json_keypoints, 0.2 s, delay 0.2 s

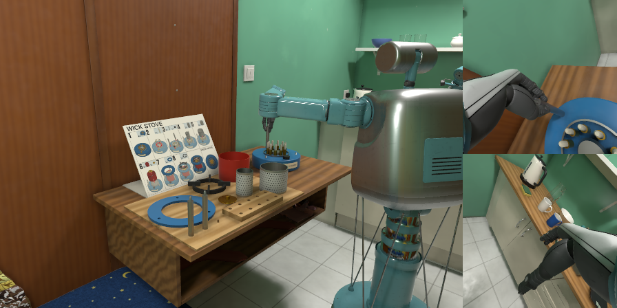R 424 -521 283, 0 0 -100, 88 -48 0, 96, tips 15 -12 123, 21 106 124, 4 106 125. L 603 378 172, 1 1 -100, -100 -8 -1, 9, tips 15 -33 124, 21 -55 125, 4 -58 125. Base. Camera -1010 933 538, 94 -21 -29, -21 -98 2
{"right": {"points": [423.3, -521.1, 403.1, 372.6, -493.3, 283.0, 474.4, -548.8, 283.2], "thumb": [15.0, -12.0, 123.1], "index": [21.2, 105.6, 124.3], "middle": [4.0, 106.3, 125.3]}, "left": {"points": [601.7, 376.9, 291.5, 588.5, 376.4, 171.4, 617.1, 378.7, 171.7], "thumb": [15.3, -33.1, 124.4], "index": [21.2, -55.0, 125.4], "middle": [3.7, -58.5, 125.4]}, "base": [0.0, 0.0, 0.000]}

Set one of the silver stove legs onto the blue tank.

{"right": {"points": [423.3, -521.0, 403.0, 372.6, -493.3, 282.9, 474.4, -548.8, 283.1]}, "left": {"points": [599.9, 379.8, 290.5, 593.2, 384.9, 170.4, 609.2, 372.8, 170.7], "thumb": [17.0, -45.7, 120.6], "index": [19.8, -43.1, 120.4], "middle": [4.1, -55.1, 124.0]}, "base": [0.0, 0.1, 0.000]}
